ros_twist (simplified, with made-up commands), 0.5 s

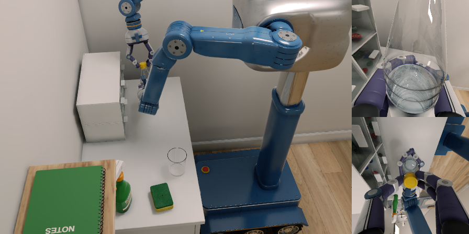R 533 -92 235, -14 33 -93, -99 -11 11, 25, tips 0 -23 146, 12 18 147, -12 20 147. L 518 -100 111, -2 -94 -35, -99 -3 15, 0, tips 0 6 142, 12 2 142, -12 1 142. Camera 517 1109 1124, -7 -70 -71, -99 10 0

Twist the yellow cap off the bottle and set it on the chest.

right_twist: {linear: {x: 0.000, y: 0.000, z: 0.000}, angular: {x: 0.01, y: -0.01, z: 0.03}}
right_gripper: {position: 0.005}
right_thumb: {thumb_x: 0.000, thumb_y: 0.069, thumb_z: -0.040}
right_index: {index_x: 0.000, index_y: -0.051, index_z: -0.027}
right_middle: {middle_x: 0.000, middle_y: -0.052, middle_z: -0.026}
left_twist: {linear: {x: 0.000, y: 0.000, z: 0.000}, angular: {x: 0.00, y: 0.00, z: 0.00}}
left_gripper: {position: 0.000}
left_thumb: {thumb_x: 0.000, thumb_y: 0.000, thumb_z: 0.000}
left_index: {index_x: 0.000, index_y: 0.000, index_z: 0.000}
left_middle: {middle_x: 0.000, middle_y: 0.000, middle_z: 0.000}
